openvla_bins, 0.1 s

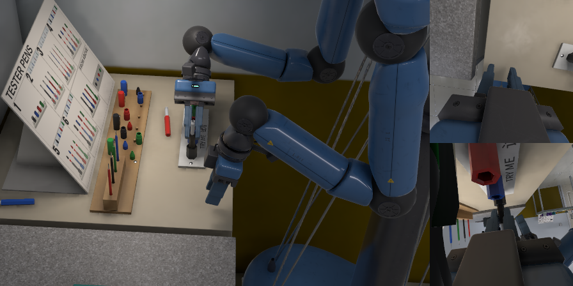R -52 -22 1565, -6 99 -16, 100 6 2, 13. L -3 105 1425, -30 71 63, 3 -66 75, 30. Base. Camera 1943, 5 -75 -66

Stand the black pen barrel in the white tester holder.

128 128 128 128 128 128 75 128 128 128 128 128 128 80 128 128 128
